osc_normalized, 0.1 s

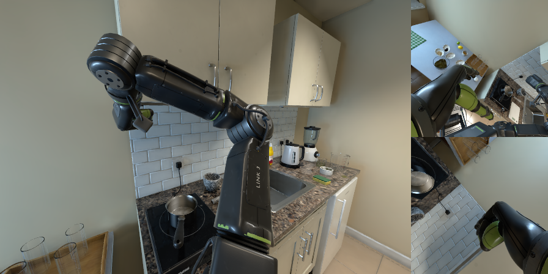R 319 -466 1427, -2 -96 -26, 85 13 -52, 0, tips 21 44 80, 18 48 125, 6 44 74, -10 40 66, -22 38 60. L 323 59 1534, -25 -83 -49, -92 5 38, 96, tips 15 12 123, 21 -106 124, 4 -106 125, -13 -107 122, -28 -104 102. Camera 43 -91 1472, 23 -95 -20, -97 -24 0

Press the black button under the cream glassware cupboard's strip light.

[0.072, -0.076, -0.025, -0.186, 0.096, 0.029, 1.00, 0.000, 0.000, 0.000, 0.000, 0.000, 0.000, 0.000, 0.000, 0.000, 0.000, 0.000, 0.000, 0.000, 0.000, 0.000, 0.002, -0.001, 0.000, 0.000, 0.000, 0.000, -1.00, 0.000, 0.000, 0.000, 0.000, 0.000, 0.000, 0.000, 0.000, 0.000, 0.000, 0.000, 0.000, 0.000, 0.000, 0.000]
